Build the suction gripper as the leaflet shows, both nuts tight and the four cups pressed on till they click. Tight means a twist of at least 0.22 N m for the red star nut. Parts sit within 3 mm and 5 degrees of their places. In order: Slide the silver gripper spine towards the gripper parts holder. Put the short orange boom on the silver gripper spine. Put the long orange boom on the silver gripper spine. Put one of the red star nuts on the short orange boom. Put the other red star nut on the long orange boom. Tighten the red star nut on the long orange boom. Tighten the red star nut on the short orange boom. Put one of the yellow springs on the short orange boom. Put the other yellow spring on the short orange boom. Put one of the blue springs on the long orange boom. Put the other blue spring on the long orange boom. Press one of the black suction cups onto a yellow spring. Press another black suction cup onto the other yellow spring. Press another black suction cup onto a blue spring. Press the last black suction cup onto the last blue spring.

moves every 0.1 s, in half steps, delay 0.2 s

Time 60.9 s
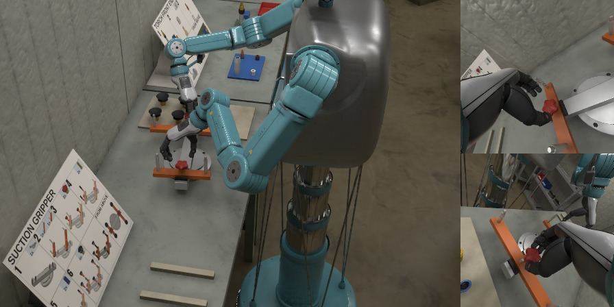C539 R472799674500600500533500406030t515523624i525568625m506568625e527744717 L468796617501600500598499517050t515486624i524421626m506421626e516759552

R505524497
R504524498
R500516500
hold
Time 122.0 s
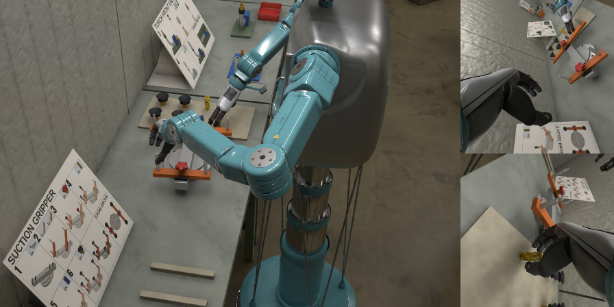C539 R495820697463591520453500412035t516523624i524573625m506573625e570738747 L456761577458591505520515403052t516487625i524420625m506420625e526710498

Ri500502500
Rt500503500i500496500m500497500
Rt500509500i500490500m500491500
Rt500513500i500488500m500488500
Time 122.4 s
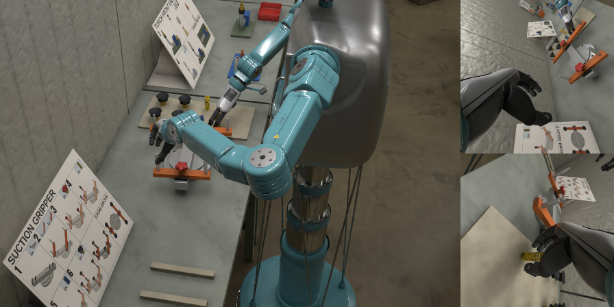C539 R495820697463591520453500412035t515522624i524571626m506572625e570738747 L456761577458591505520515403052t516487625i524420625m506420625e526710498

Rt500506500i500497500m500494500
Rt500505499i500497499m500498499
Rt501506498i500495499m500497499
Rm500497499
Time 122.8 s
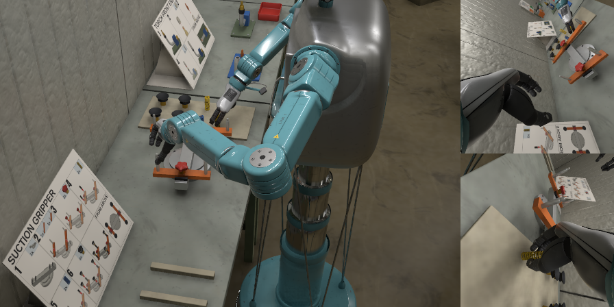C539 R495820697463591520453500412018t515531624i524564625m506564625e570738747 L456761577458591505520515403052t516487625i524420625m506420625e526710498

Rt500497500i500501500m500496500
Rt500499500i499500499m500501500
Rt500504499i499498499m500500499
R500496500t500503500i500498500m500501500
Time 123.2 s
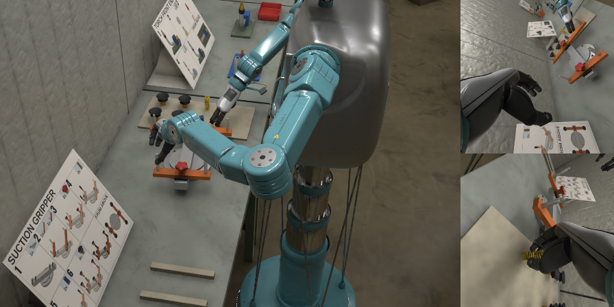C539 R495820697463591520453500412015t515531624i523562625m506561625e570738747 L456761577458591505520515403052t516487625i524420625m506420625e526710498

R500478500
R498454499501496498500t500501500
R497430495501492498500t500502500m500499500
R492414488498488499500i499498500
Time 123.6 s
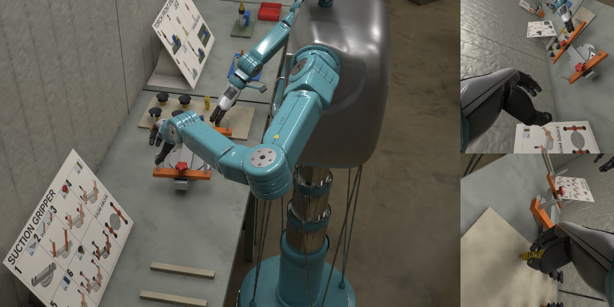C539 R495816697463591520454501411014t515533624i524562625m506562625e570736749 L456761577458591505520515403052t516487625i524420625m506420625e526710498

R483406473498484499500
R475406457500482497500t501503499i500497499
R467416442500482497500t501504499i500496499m500498500
R458428431497482497500t501503499i500497499
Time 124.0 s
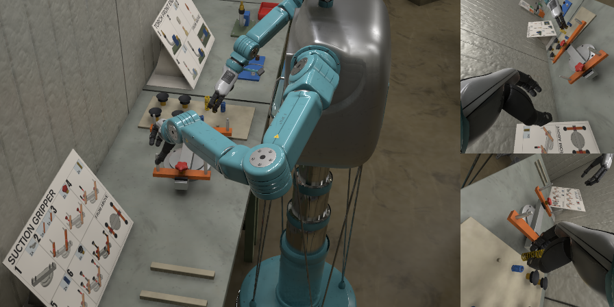C539 R491794689462591515465501406013t515533624i524561625m506562625e565727753 L456761577458591505520515403052t516487625i524420625m506420625e526710498

R453442421497482497500
R450454416500482497500t500504499
R448464412500482497500
R445470409498482499500
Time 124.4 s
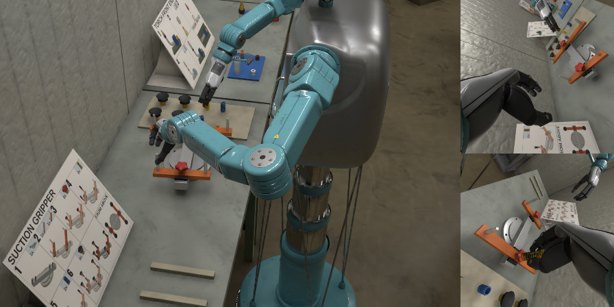C539 R481783672462592510477501403013t515533624i524561625m506561625e550730747 L456761577458591505520515403052t516487625i524420625m506420625e526710498

R445478409498482499500
R445484409498484499500
R444488406498484499500
R443492405500482497500t501505499i499497499
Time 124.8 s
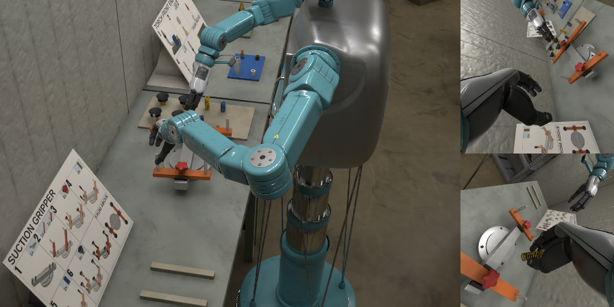C539 R471779655463593505489500401013t515533624i524561625m506561625e532734734 L456761577458591505520515403052t516487625i524420625m506420625e526710498

R444498406501482498500t501506499i499496499m500498499
R444504406500482500500
R444510406498484499500
R448516412498484499500
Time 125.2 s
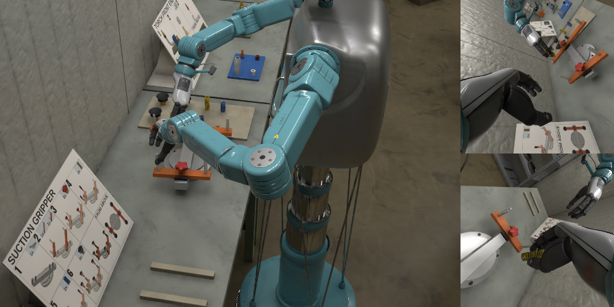C539 R459778634464593500502501400012t515533624i524561625m506560625e517734714 L456761577458591505520515403052t516487625i524420625m506420625e526710498

R458526431500486500500
R471532453500490500500
R485522477500494500500
R495508493
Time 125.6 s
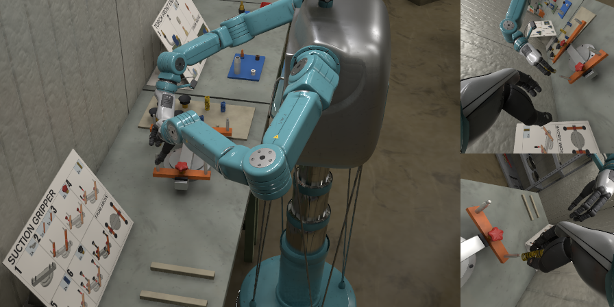C539 R450784618466594496513501401012t515533624i524561625m506560625e510733695 L456761577458591505520515403052t516487625i524420625m506420625e526710498

Rm500499500
Rt501504499
R500502500499500502500
R500508503490500500500
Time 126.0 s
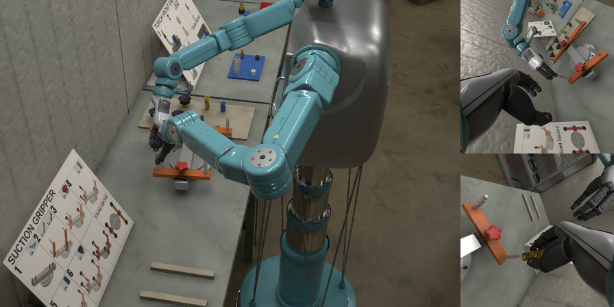C539 R450785618466594496513501401012t515533624i524561625m506561625e510733694 L456761577458591505520515403052t516487625i524420625m506420625e526710498

R502516504484500497500
R502534507487502497500
R500548503
R500552500
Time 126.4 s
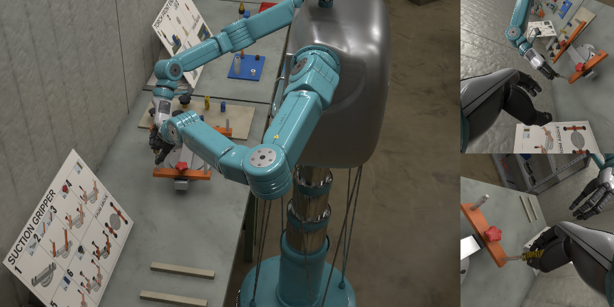C539 R450790619467594488513492401012t516533624i524561625m506561625e512737695 L456761577458591505520515403052t516487625i524420625m506420625e526710498

R500550500
R500544500
R500540500
R500534500
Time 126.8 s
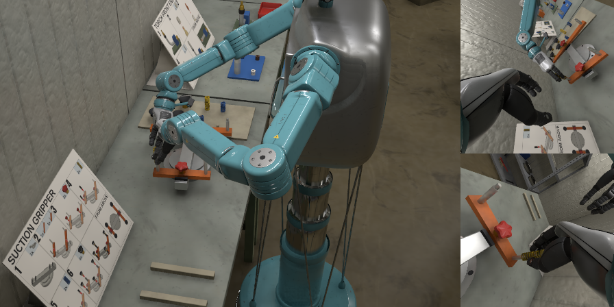C539 R450800618467594488513492401012t516533624i524561625m506561625e514741691 L456761577458591505520515403052t516487625i524420625m506420625e526710498

R501530498
R500518500
hold
hold
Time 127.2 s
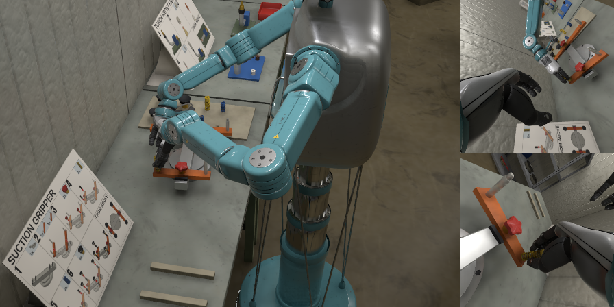C539 R450805618467594488513492401012t516533624i524561625m506561625e515742687 L456761577458591505520515403052t516487625i524420625m506420625e526710498

Rt500503499i500497499
R500498500t500501500i500499500m500499500
Rt500499500i500501500m500501500
R500494500t500499500i500502500m500502500
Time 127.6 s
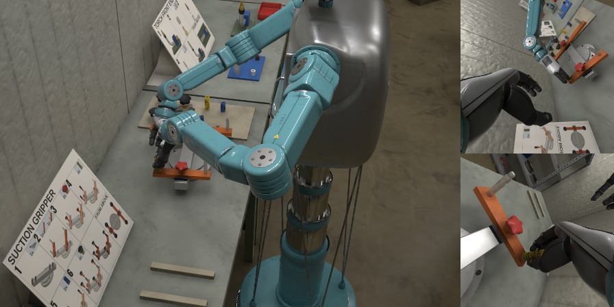C539 R450805618467594488513492401013t515533624i524561625m506561625e515742687 L456761577458591505520515403052t516487625i524420625m506420625e526710498

R500474500t500498500i500502500m500503500
R500452500t500498500i500503500m500503500
R500436503t500495500i500506500m500505500e486476533
R501434511500498500500t500490500i500510500m500510500e487474538
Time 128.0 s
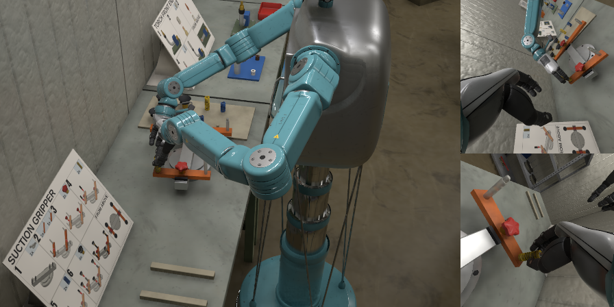C539 R450798618467594488513492401019t515530625i524564626m506564625e515741690 L456761577458591505520515403052t516487625i524420625m506420625e526710498

R503450541499498502500t500490500i500509500m500509500e499484556
R508476573500498503500
R513498595500498503500
R516512601500498503500m500501500
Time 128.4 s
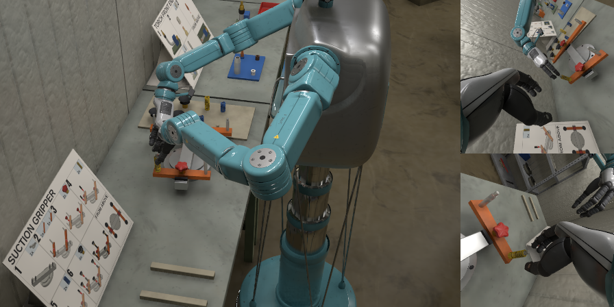C539 R451789629465593488514493401038t515520625i524573626m506573625e514737702 L456761577458591505520515403052t516487625i524420625m506420625e526710498

R518518602502500501500
R519518600502502501500
R522514600502504501500
R525512600503506500500
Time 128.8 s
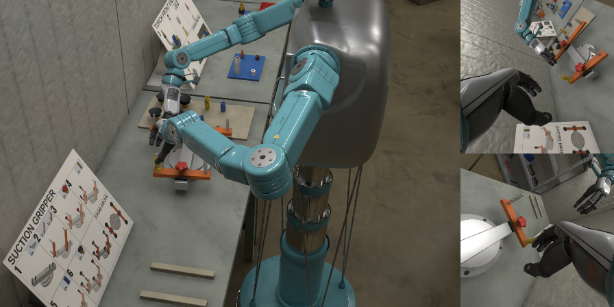C539 R455792651463592489514494401039t515520625i524574626m506574625e523739717 L456761577458591505520515403052t516487625i524420625m506420625e526710498

R525508600503508500500e548488565
R528504599503510503500
R531500599502514501500
R532498598502516501500
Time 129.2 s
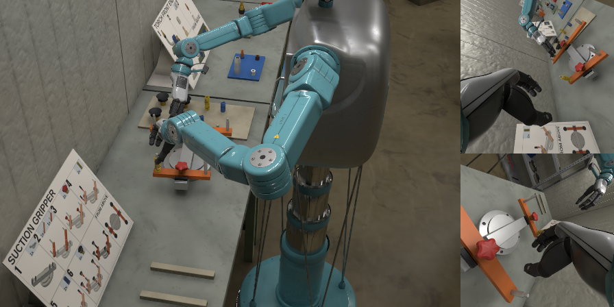C539 R460794673462592493507496400039t515520625i524574626m506574625e533738732 L456761577458591505520515403052t516487625i524420625m506420625e526710498

R533498596502520501500
R536498596503522503500
R539500595503524503500
R541506592502526501500
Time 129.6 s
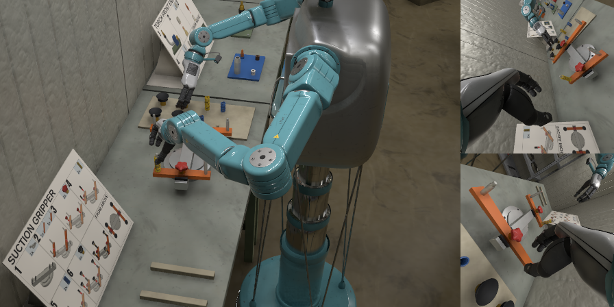C539 R467793694460592501492497400039t515520625i524574626m506574625e547734744 L456761577458591505520515403052t516487625i524420625m506420625e526710498

R545516588502530501500e567464538
R549526583503532503500
R551540577504532501500
R549548570503532500500
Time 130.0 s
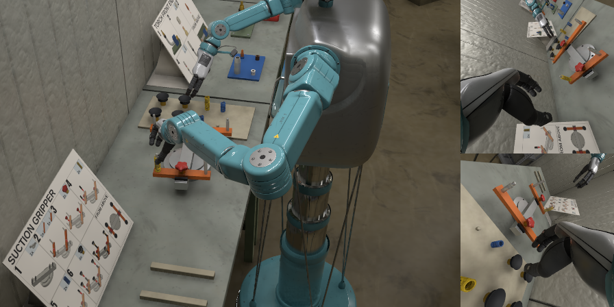C539 R475796710460591510473498404039t515520625i524574626m506574625e561727752 L456761577458591505520515403052t516487625i524420625m506420625e526710498

R540548555502528501500
R530540539502522501500
R518524522502512501500
hold
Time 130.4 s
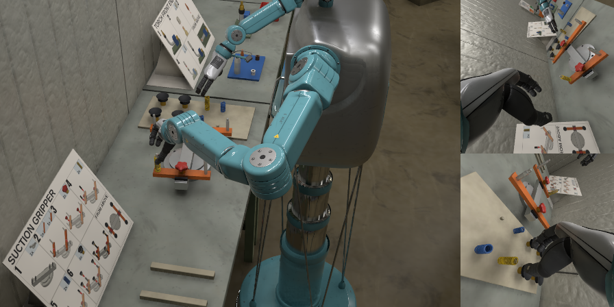C539 R485806724462591519453499412039t515520625i524574626m506574625e570725754 L456761577458591505520515403052t516487625i524420625m506420625e526710498

hold
hold
R497518500501500498500
R497538500
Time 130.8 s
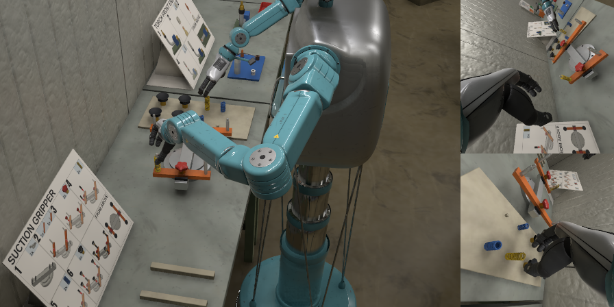C539 R485806724462590520453499412039t515520625i524574626m506574625e570724754 L456761577458591505520515403052t516487625i524420625m506420625e526710498

R498550499500500497500
R500552500
R500546500
R500534500
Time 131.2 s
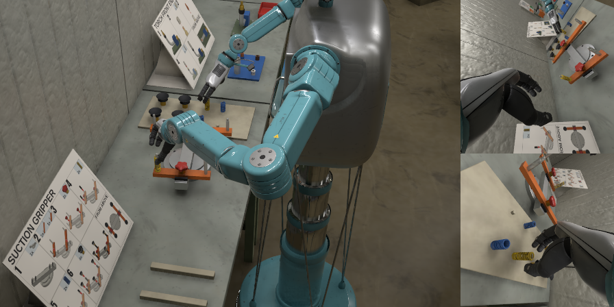C539 R485816724463591520453500412039t515520625i524574626m506574625e568731751 L456761577458591505520515403052t516487625i524420625m506420625e526710498

R500518500
hold
hold
hold
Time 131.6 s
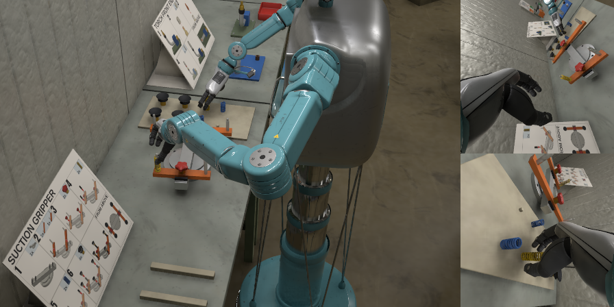C539 R485821724463591520452500412039t515520625i524574626m506574625e568734749 L456761577458591505520515403052t516487625i524420625m506420625e526710498

Rt500506500i500494500m500494500
Rt500512500i500488500m500489500
Rt500513500i500487500m500488500
Rt500503499i500498499m500499499
Rt500506498i499497499m500497499
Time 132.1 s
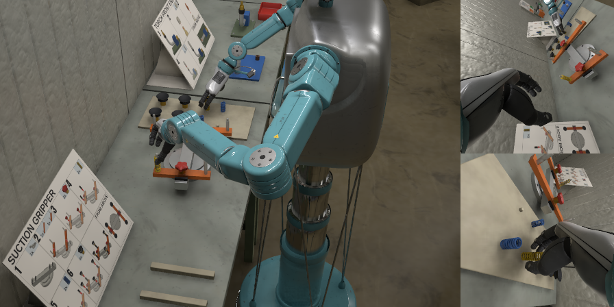C539 R485821724463591520452500412020t515529625i524564626m506564626e568734749 L456761577458591505520515403052t516487625i524420625m506420625e526710498

Rt500503500i500497500m500496500
Rt500501500i500498500m500498500
Rt500502499i500498499m500499499
R500490500t501501499i499500499m500501499
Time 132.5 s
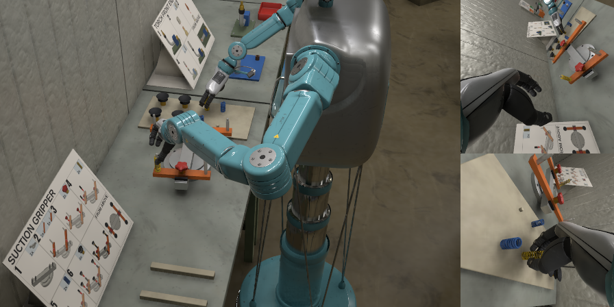C539 R485820724463591520452500412014t515532624i524561626m506561625e568734749 L456761577458591505520515403052t516487625i524420625m506420625e526710498

R500468500500498500500t501504499i500497500m500498500
R500444497500494500500
R500424490500488500500t500503500i500497500
R499412479498482499500
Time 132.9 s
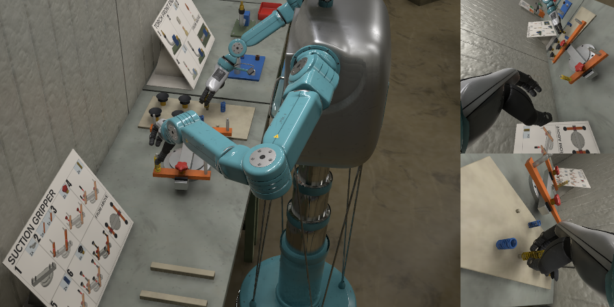C539 R485812724463591519455500411013t515533624i524561626m506561625e569730752 L456761577458591505520515403052t516487625i524420625m506420625e526710498

R500410464500480497500
R500414446500480497500t500504499i499497499
R501424429500482497500t500505499m500498499
R501434416497482497500t501506499i499496499
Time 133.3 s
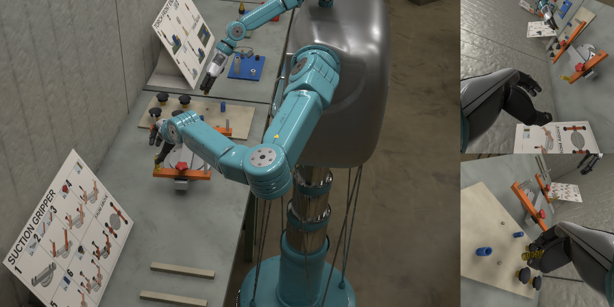C539 R485794714462591514468501405013t515533624i524560625m506561625e569721755 L456761577458591505520515403052t516487625i524420625m506420625e526710498

R500446410497480497500e471502497
R500456405500480497500m500498499
R501464400500480497500
R502472399498480499500
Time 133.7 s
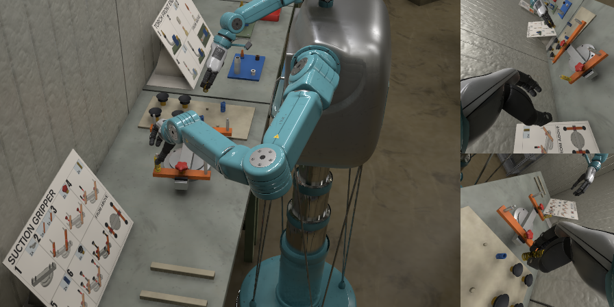C539 R485784697462592509480501402012t515533624i524560626m506560625e564721755 L456761577458591505520515403052t516487625i524420625m506420625e526710498

R502478396498480499500
R502482396498480499500
R502486396500480497500
R500488395500480497500
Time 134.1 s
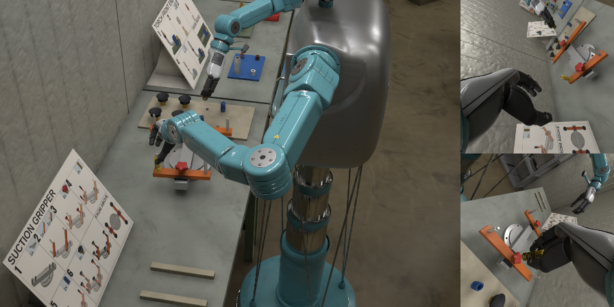C539 R486778672462593502496500400012t515533624i524560626m506560625e553729748 L456761577458591505520515403052t516487625i524420625m506420625e526710498

R500492395500480497500
R500496395498480499500
R503498394498480499500
R503502394498480499500
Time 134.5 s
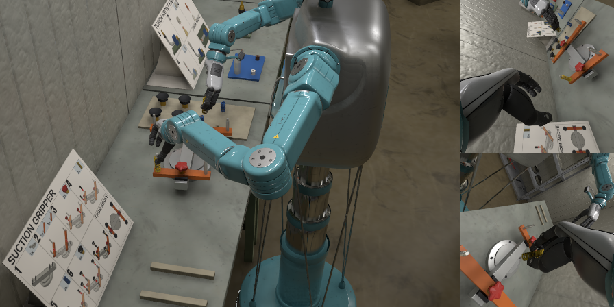C539 R486777650464593496511500401012t515533624i524560626m506560625e538737736 L456761577458591505520515403052t516487625i524420625m506420625e526710498

R500506395500482497500
R502512396501482498500
R500516398500480500500
R502526412498482499500
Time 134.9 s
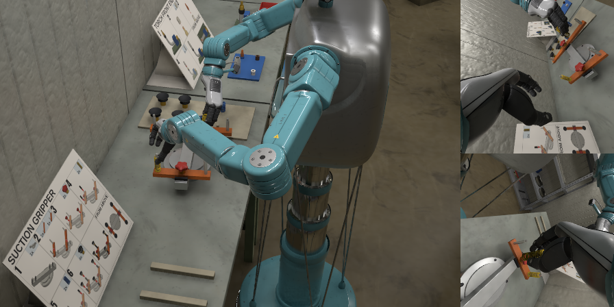C539 R487779627466594492525501403012t515533624i524560626m506560625e526742719 L456761577458591505520515403052t516487625i524420625m506420625e526710498

R500534436498486499500
R502530463500490500500
R501514486
hold
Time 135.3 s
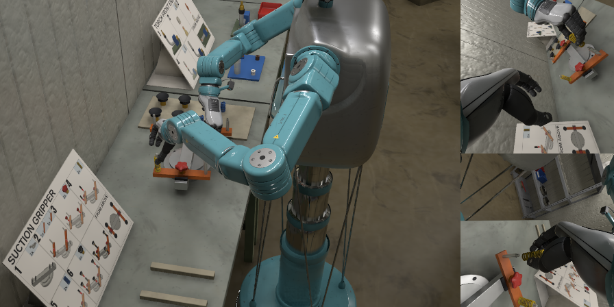C539 R487784615468594489534500406012t515533624i524560626m506560625e521745707 L456761577458591505520515403052t516487625i524420625m506420625e526710498

hold
R502526501
R503550503
R503558503
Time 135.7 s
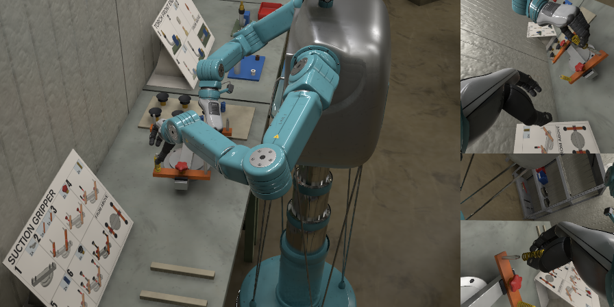C539 R488788615468594489534500406012t515533624i524560626m506560625e522745706 L456761577458591505520515403052t516487625i524420625m506420625e526710498

R499554502
R500554503
R500546500t500505498m500498500
R501538498i500498499m500499500
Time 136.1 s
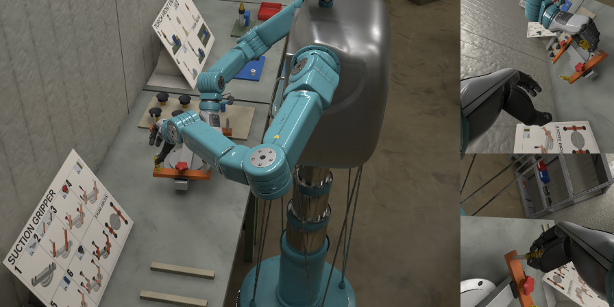C539 R488800615468594489534500406012t515533624i524560625m506561625e525749705 L456761577458591505520515403052t516487625i524420625m506420625e526710498

R500532497
R501520498t500505499
hold
R500500500
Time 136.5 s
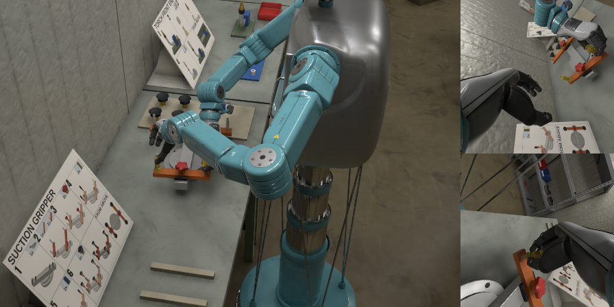C539 R488805615468594489534500406012t515532624i524559625m506560625e527751704 L456761577458591505520515403052t516487625i524420625m506420625e526710498

Rt500506498
hold
Re517518488
Re537536476
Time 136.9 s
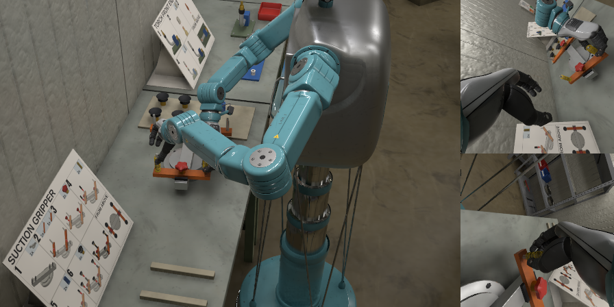C539 R488805615468594489534500406012t515533624i524559625m506560625e527751704 L456761577458591505520515403052t516487625i524420625m506420625e526710498

Re548544466
Rt500507499m500498500e548542459
Re549538455
R500500497t500507498e547534451
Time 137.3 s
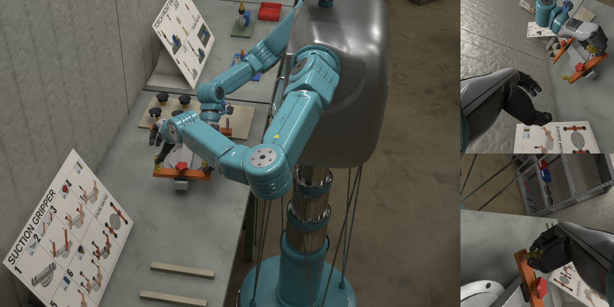C539 R488805615468594488534500406012t515533624i524559625m506560625e536759698 L456761577458591505520515403052t516487625i524420625m506420625e526710498

Rm500498499e547530445
Ri499498500e545526441
R501500498e532516457
hold
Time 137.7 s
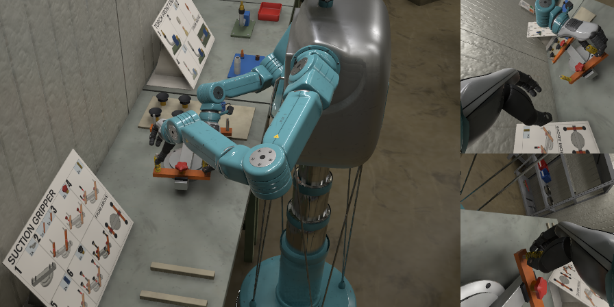C539 R488805615468594488534500406012t515533624i524559625m506560625e546765687 L456761577458591505520515403052t516487625i524420625m506420625e526710498

hold
Rt500505499m500499500
R500498500t500502500i500499500e494498508
Rt500499500i500501500m500501500e492496509
